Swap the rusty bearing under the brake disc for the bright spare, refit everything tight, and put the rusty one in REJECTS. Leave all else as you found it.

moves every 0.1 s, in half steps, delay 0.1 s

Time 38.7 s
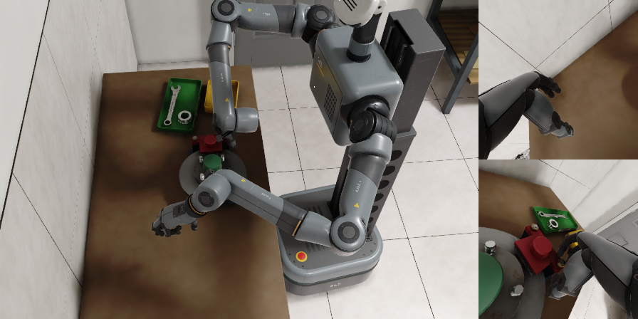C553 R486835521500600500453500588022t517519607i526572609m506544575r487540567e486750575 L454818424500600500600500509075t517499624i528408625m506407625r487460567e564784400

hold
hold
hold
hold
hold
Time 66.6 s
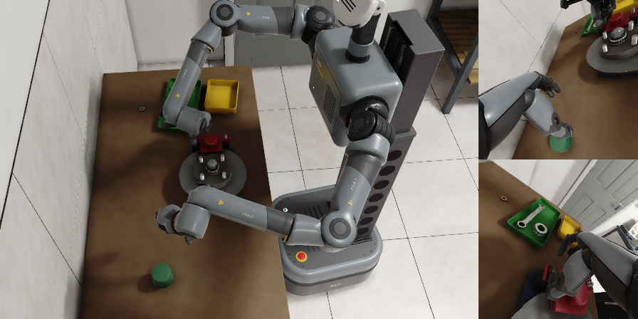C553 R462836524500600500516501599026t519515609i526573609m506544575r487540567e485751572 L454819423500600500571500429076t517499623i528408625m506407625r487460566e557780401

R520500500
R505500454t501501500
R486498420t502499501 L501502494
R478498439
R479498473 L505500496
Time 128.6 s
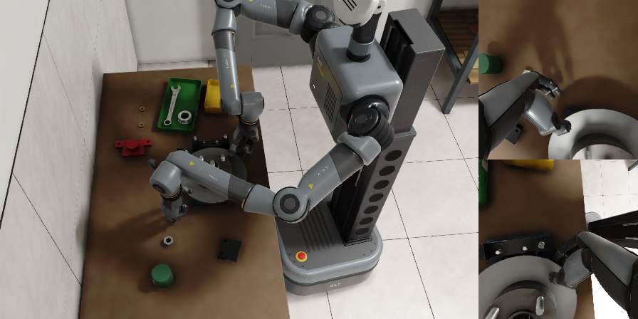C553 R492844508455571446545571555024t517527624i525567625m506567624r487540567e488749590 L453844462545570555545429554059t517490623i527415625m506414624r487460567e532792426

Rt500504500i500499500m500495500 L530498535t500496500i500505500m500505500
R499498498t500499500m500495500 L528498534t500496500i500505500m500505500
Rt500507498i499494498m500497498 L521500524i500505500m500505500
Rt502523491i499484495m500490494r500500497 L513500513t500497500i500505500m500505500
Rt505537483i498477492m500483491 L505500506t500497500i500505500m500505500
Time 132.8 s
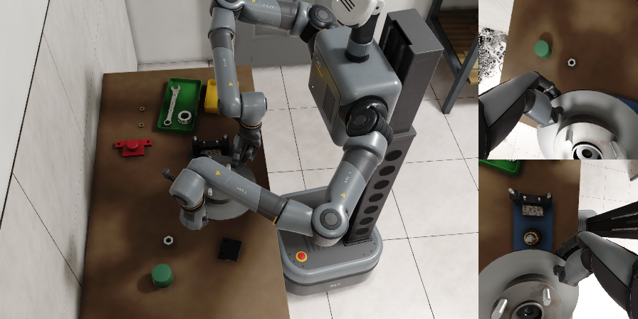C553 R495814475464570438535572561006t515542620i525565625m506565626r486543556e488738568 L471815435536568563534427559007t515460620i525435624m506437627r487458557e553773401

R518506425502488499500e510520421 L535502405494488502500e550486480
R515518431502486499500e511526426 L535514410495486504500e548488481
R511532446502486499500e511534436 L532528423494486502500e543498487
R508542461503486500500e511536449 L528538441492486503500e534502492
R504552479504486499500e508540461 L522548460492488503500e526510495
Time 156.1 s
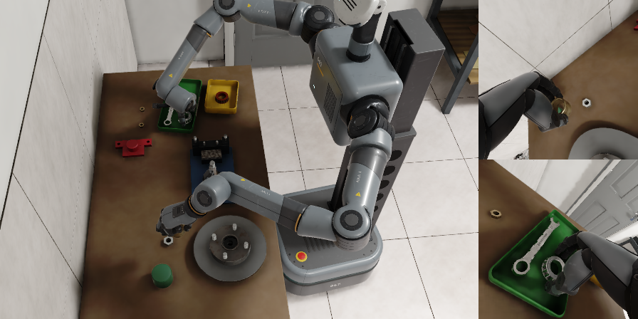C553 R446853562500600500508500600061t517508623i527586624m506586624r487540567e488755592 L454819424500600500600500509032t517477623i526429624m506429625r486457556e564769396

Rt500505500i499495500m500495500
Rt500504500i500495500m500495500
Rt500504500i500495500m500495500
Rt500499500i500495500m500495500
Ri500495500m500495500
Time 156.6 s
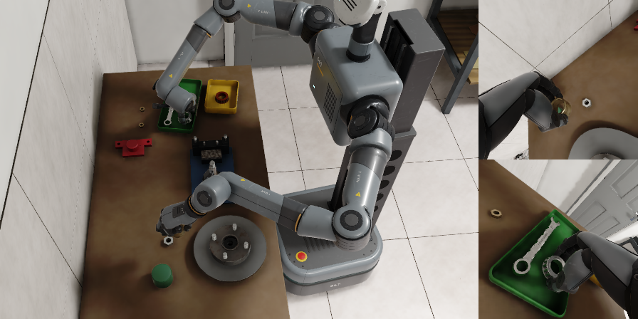C553 R446853562500600500508500600047t517514623i526578625m506578624r487540567e488755592 L454819424500600500600500509032t517477623i526429624m506429625r486457556e564769396

Ri500501500m500495500
Rm500495500
Ri500502500m500498500
Rt501519498i499490499m500493498r500500499
Rt503537491i498480496m500485494r500500497
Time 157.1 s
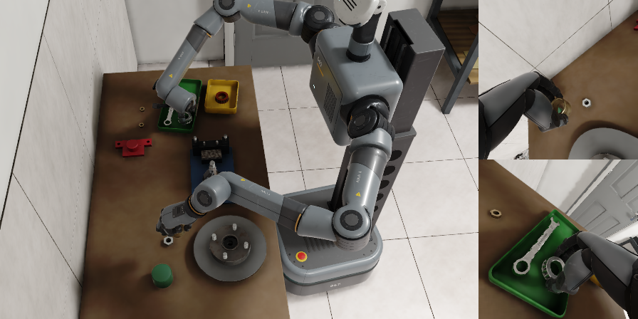C553 R446853562500600500508500600047t517512623i526578625m506573625r487540567e488755592 L454819424500600500600500509032t517477623i526429624m506429625r486457556e564769396

Rt505549483i498475494m500478491
Rr500500497
Rt506548482i498474493m500475490r500500497
Rt506545484i498476494m500476491r500500497
Rt505538488i498480495m500479492r500500497
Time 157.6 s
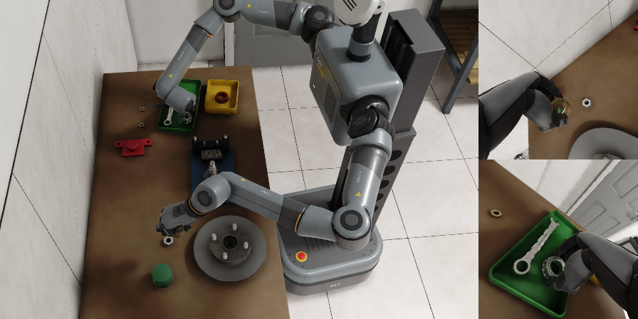C553 R446853562500600500508500600041t515516623i526575625m506573625r487540562e488755592 L454819424500600500600500509032t517477623i526429624m506429625r486457556e564769396

Rt505535490i499482496m500481493r500500497
hold
R500498500r500501497
R500478500
R502454499500496500500
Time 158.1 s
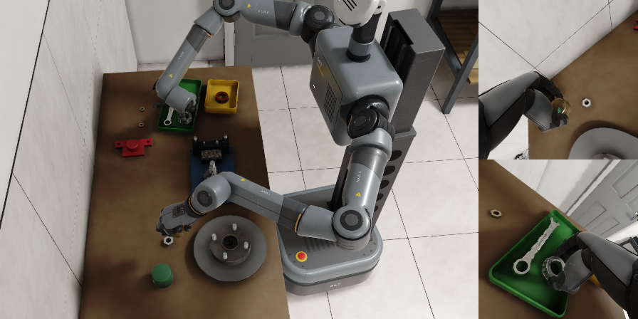C553 R446853562500600500508500600041t516516623i526575625m506573625r487541558e488755592 L454819424500600500600500509032t517477623i526429624m506429625r486457556e564769396

R504436489500482500500t506537489i498480495m500480492r500501499
R511430474500466500500
R523426445500456500500t506542486i498478494m500478491r500501499
R534424419500452500500t506546483i498476493m500476490
R537426404500452500500t506548481i498474492m500475489
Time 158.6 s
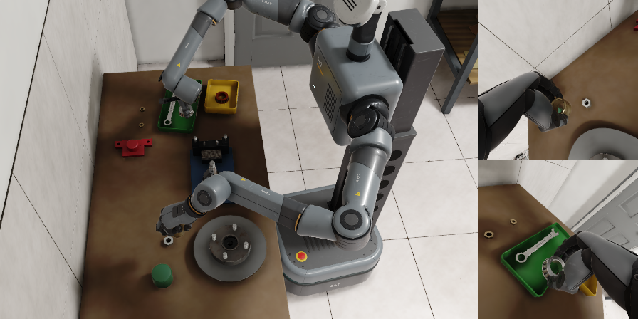C553 R450835553500600500481500598041t517516623i526575625m506573625r486542556e490744595 L454819424500600500600500509032t517477623i526429624m506429625r486457556e564769396

R537434401499450498500
R539448402499444498500
R540462404500442500500e500468457
R542468397500446500500
R543470389500450500500
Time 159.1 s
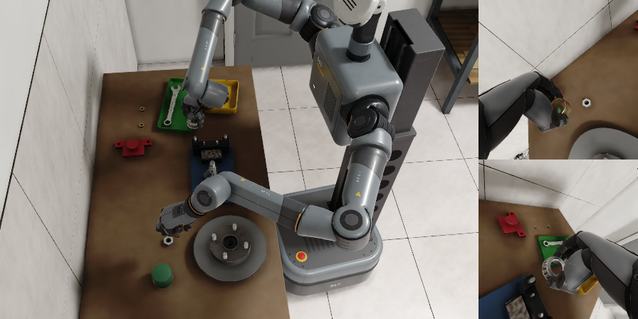C553 R460820526500600500435500576041t516516623i526574625m506573625r486543556e491734586 L454819424500600500600500509032t517477623i526429624m506429625r486457556e564769396

R545474385500448500500
R547478384499446498500
R545488388499444498500
R539502402497448500500 Lm500515495
R526524435497458500500
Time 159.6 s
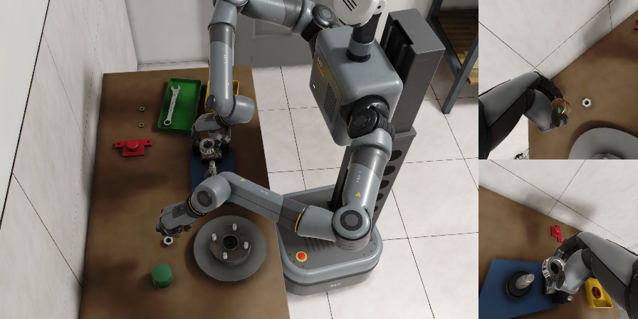C553 R473816495500600501406500535041t516516623i526574625m506573625r486543556e490730568 L454819424500600500600500509032t517477623i526429624m506429625r486457556e564769396

R513546470497468500500
R502562493498484501500
R500566500
R501562502500500500500
R501554502
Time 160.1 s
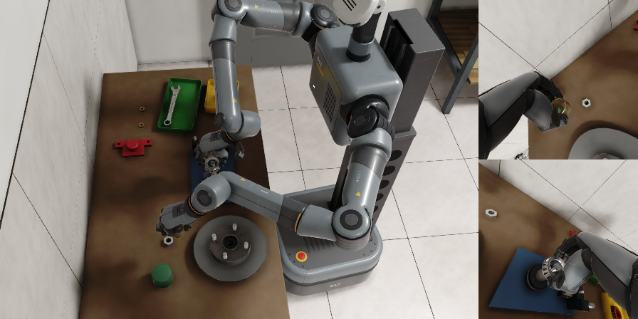C553 R475828489500600500401500517041t516516623i526574625m506573625r486543556e489737561 L454819424500600500600500509032t517477623i526429624m506430625r486457556e564769396

R498538501
R501524502
R501512502
hold
hold
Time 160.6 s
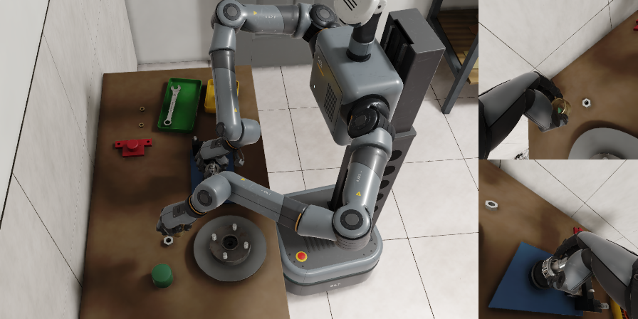C553 R475837489500600500401500517041t515516623i526574625m506573625r486543556e488742559 L454818424500600500600500509032t517477623i526429624m506430625r486457556e564769396

hold
R501504502
R500508503t509547481
R500512503
R500514503
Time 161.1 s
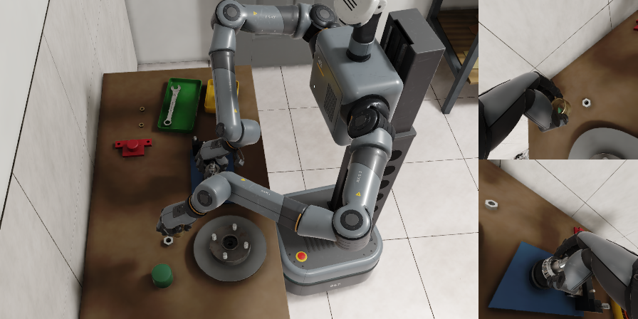C553 R475838489500600500401500516041t516516623i526574625m506573625r486543556e488742559 L454819424500600500600500509032t517477623i526429624m506430625r486457556e564769396

R500516500
R500516500
R500514500
R500514500
R500514500
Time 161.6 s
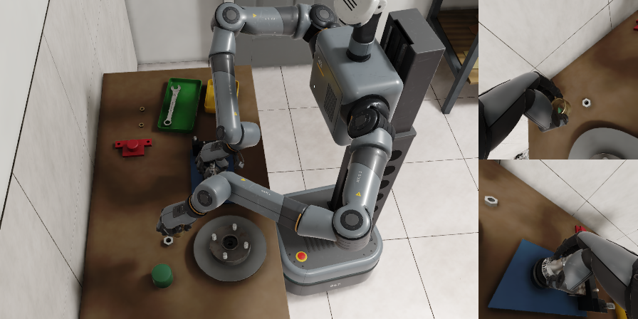C553 R475841489500600500401500517041t518516623i526575625m506573625r486543556e488744558 L454819424500600500600500509032t517477623i526429624m506430625r486457556e564769396

R500514500
R500514500
R500516500t505547481
R500516500
R500514500
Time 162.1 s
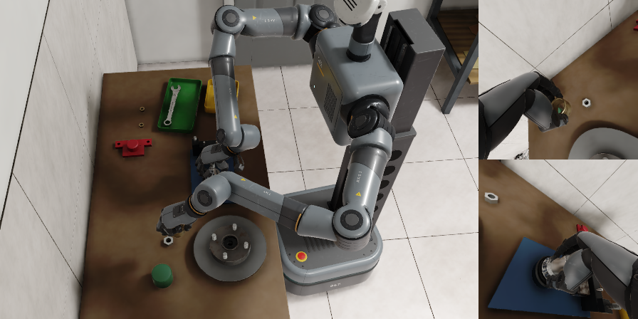C553 R475844489500600500401500517041t517516623i526575625m506573625r486543556e488746557 L454818424500600500600500509032t517477623i526429624m506430625r486457556e564769396

R501514502
R501520502
R500524503
R500528503t506548481m500476490
R501532502
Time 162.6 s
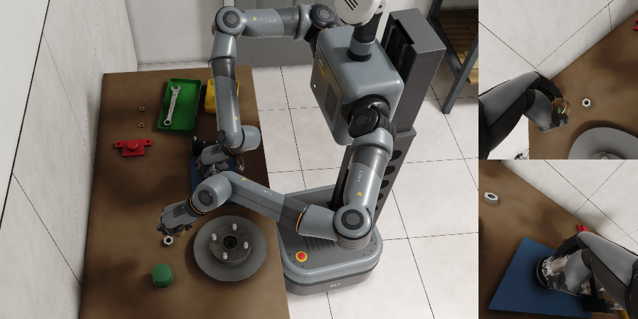C553 R475844489499600500401499517041t515516623i526574624m506573624r486543556e488747556 L454818424500600500600500509032t517477623i526429624m506430625r486457556e564769396

R501536502
R501540504
R496502498500500500500
hold
hold
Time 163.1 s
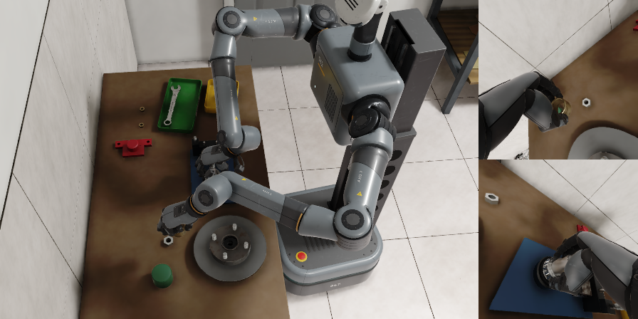C553 R475844488498600500401498517041t511516623i526573624m506573624r486543556e488747556 L454819424500600500600500509032t517477623i526429624m506430625r486457556e564769396

hold
R497504500
hold
Rt508541488i498481495m500481493
Rt503516498i499493499m500492498 Lt502471491m500515494
R497502500t500499500i500501500m500501500
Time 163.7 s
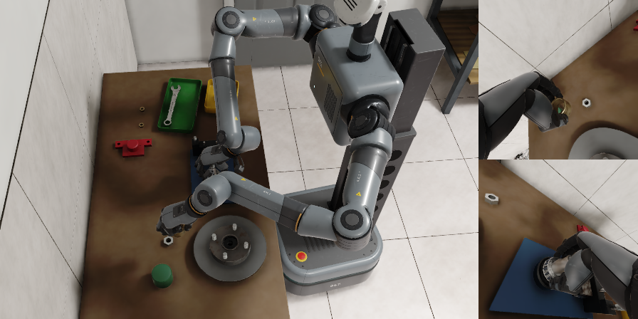C553 R475844488498600500401498517041t511515623i526573624m506573624r486543556e488746556 L454818424500600500600500509032t517477623i526429624m506430625r486457556e564769396

Rt500499500i500501500
R497500500t500499500i500502500m500502500
R498498501t501499500i500502500m500502500
R500492500t501497500i500505500m500505500r500500501
R500474500t504493500i501511500m500510500r500499505
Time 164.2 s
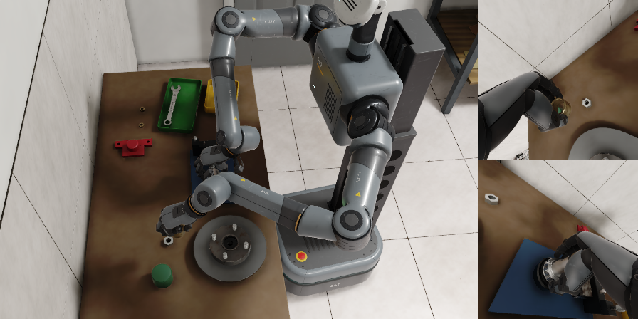C553 R474844488498600500401499517048t511511623i526576624m506575624r486543556e488746556 L454819424500600500600500509032t516477623i526429624m506430625r486457556e564769396

R498452501t505492500i501512500m500511500r500498507
R500436500t505496500i501507500r500498507
R500426500t503500500r500499505
R500424500t501502501r500500504
R501426504 L501500502t504471491
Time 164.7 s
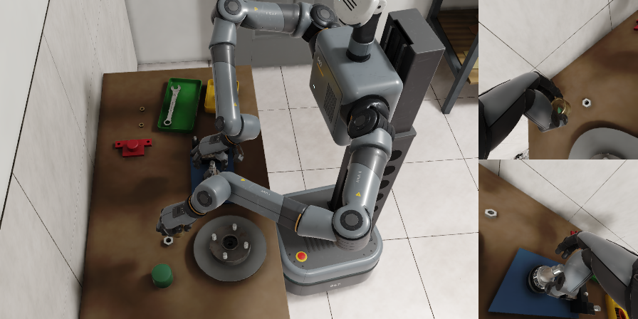C553 R474829488498600499401498517065t516505623i527587624m506587624r487540565e489738560 L454819424500600500600500509032t516477623i526429624m506430625r486457556e564769396

R494434532502506499500 L507498520
R489446564502512499500 L516496543
R484470598500514497500 L524492575
R481492623500514497500 L531488600
R480506631502514499500 L535488612
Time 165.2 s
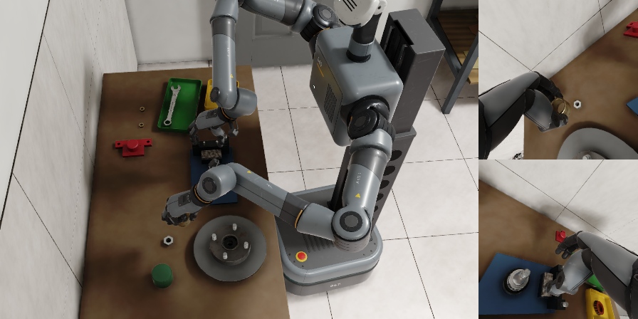C553 R471815504499600500403499525064t517506624i527587624m506587624r487541567e491729575 L458818435500600500600500509032t516477623i526429624m506430624r486457556e564770397

R480510629502514499500 L536488613
R480510629502514499500 L538490612e465518517
R480508626502514499500 L539490614e456516521
R482506615500512500500 L539488616e448520527
R485506599500510500500 L538490615e441524535
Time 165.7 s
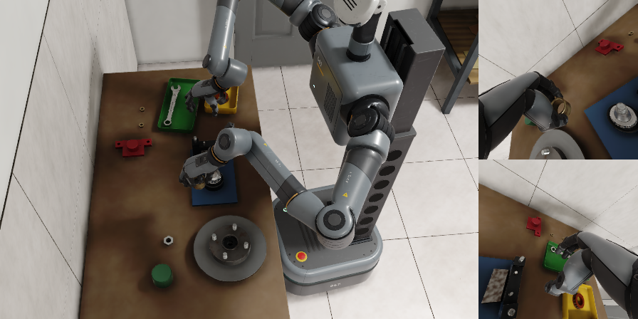C553 R466817539500600500407500537064t517506624i527587624m506587624r487541567e500728605 L468815466500600500600500510032t516477623i526429624m506430624r486457556e556774400

R489504571502508499500 L535502604
R492502546502506499500 L531520590
R496502521 L519540554
R499500506 L509558521
L502566503
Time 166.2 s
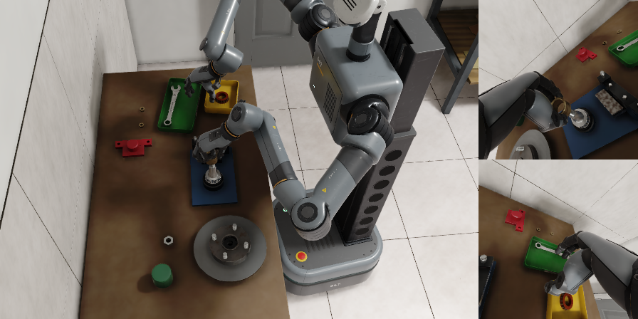C553 R464818553501600500409501542064t517506624i527587624m506587624r487541567e510730619 L475820489500600500600500510032t516477623i526429624m506430624r486457556e543782410

L502566499e511520501
R500500500 L500558500
L501548502
L501536502
L502526499
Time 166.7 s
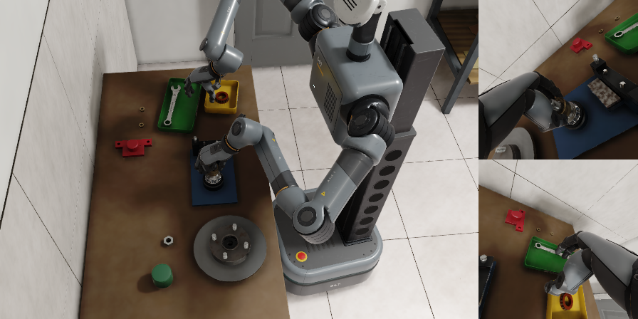C553 R464818553501600500409500542064t517506624i527587624m506587624r487541567e510730619 L475836489500600500600500509032t516477623i526429624m506430624r486457556e546789411

L502514499t505471491
hold
hold
Rt500501500i500497500m500498500 L500498500t503476493i499513497m500511496
Rt500507500i499491500m500492500 Lt501491498i500505499m500504499
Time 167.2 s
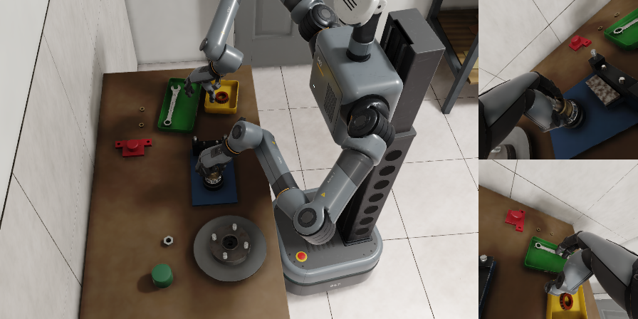C553 R464818553501600500409500542064t517506624i527587624m506587624r487541567e510730619 L475839489500600500600500510032t517478623i526429624m506430624r486457556e546790412

Rt500511500i499489500m500488500 L500496500t499500500i500499500m500499500
Rt500510500i499495500m500495500 L500494500t500501500i500499500m500499500
Rt500503500i500496500m500495500 L500494500t500501500i500498500m500498500
Rt500503500 L500492500t500502500i500498500m500498500
Rt500502499 L500472500t500505500i500495500m500495500r500500501
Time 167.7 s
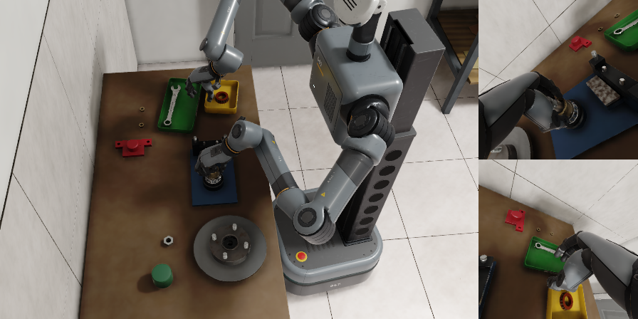C553 R464818553501600500409500542044t517516624i526577625m506577625r487541567e510730619 L475838489500600500600500510037t517480624i526426625m506427625r486457556e546790412

Rt501517497i499491499m500492498r500500498 L500450500t500510500i501491500m500491500r500501505
Rt500502500i500499500m500499500r500499500 L499434498t500507500i501494500m500493500
Rt500498500i500501500m500501500r500500501 L500426500t500503500r500501505e485466494
Rt500493501r500500501 L500424500r500501505e484462495
R502498496500502500500 L499426496502498499500r500501505
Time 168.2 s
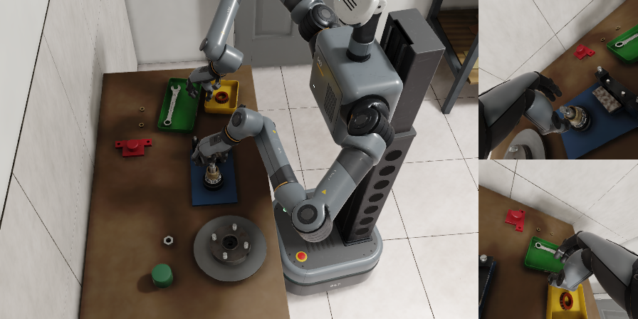C553 R464818553501600500409500542036t517521623i526574624m506574624r487540567e510730619 L475822489500600500600500509053t517488624i527419625m506419625r487459562e544785411

R509494478496508498500 L501434474507484492500r500501504
R518490454489518496500 L500448444512470483500
R528484425484528492500e463488448 L502474408517464479500
R534478403480536490500e455486431 L505498378519464478500
R542474390476542488500e454492424 L507512364519462478500
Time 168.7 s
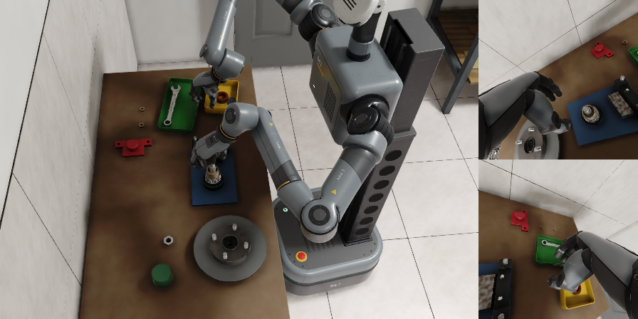C553 R468816541504599490417509555039t517519623i526575624m506575624r487540567e505729612 L476809475511599512594486530052t517488624i527419625m506419625r487460566e547778406

R545476388476544488500e458498422 L507516361519460478500
R543482389476544488500e461504419 L508520366517460477500
R543486389473542488500e468508422 L506522367516460478500
R543492389473542488500e473512422 L508522368516460478500
R543498389474542489500e476516420 L508522368517460477500
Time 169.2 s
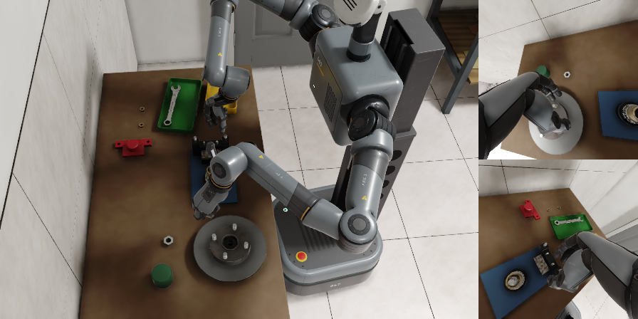C553 R480810509506594465447532579039t517519623i526575624m506575624r487540567e494728590 L478814438522591535572461557052t517488624i527419625m506419625r487460566e567772396

R545502388474542489500e481520419 L508522366519460478500
R545504388473542488500e486522420 L509524367517460479500
R546508389473542488500 L510528369514462479500
R546518392474542489500 L509534377514464479500
R543542399474544489500 L507558404515466481500
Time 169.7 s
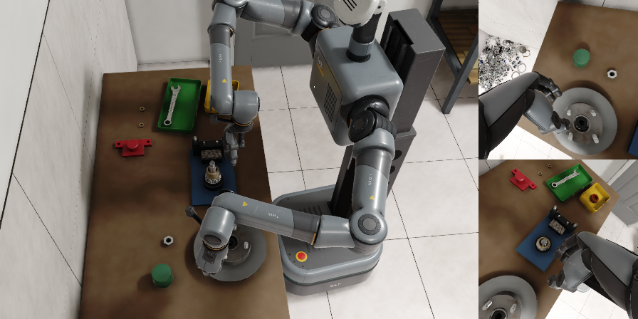C553 R491811481498584446482553583039t517519623i526575624m506575624r487540567e489734568 L481819406522579556541440568052t517488624i527419625m506419625r487460566e572769395

R536566412473544488500 L504582436514468482500
R525592441477538490500 L504594469507480490500
R513608470481528492500 L502590493
R507604492488516497500 L502570503
R501588502 L500542503497500500500
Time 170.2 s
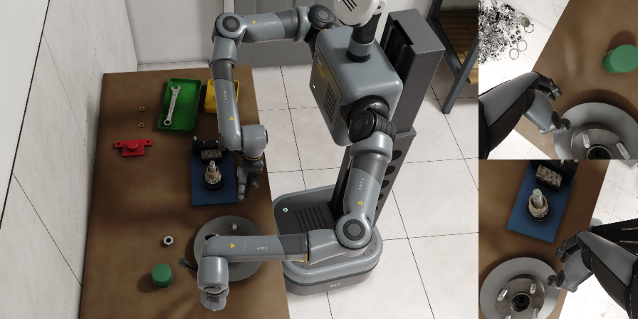C553 R500833460483572432518570569039t517519623i526575624m506575624r487540567e488749552 L482842391518570569518429568052t517488624i527419625m506419625r487460566e567778398

R498566504 L500522500
R498544504
R500520503
hold
hold
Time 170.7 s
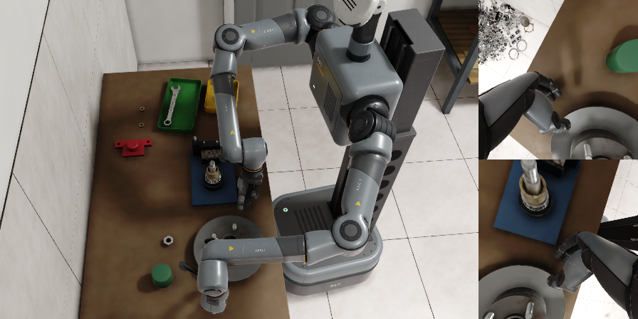C553 R500846460482571432518571568039t517519623i526575624m506575624r487540567e489757549 L481846391518571568518429568052t517488624i527419625m506419625r487460566e566781399

R500500500
hold
hold
R500504500t500503500i500498500m500498500 L501504502t500497500i500503500m500503500e499494498
R500510497t500505500i499492500m500496500 L500508503t500491500i499508500m500509500
R499516496t500505500i500496500m500496500 L501514504t500488500i499512500m500512500
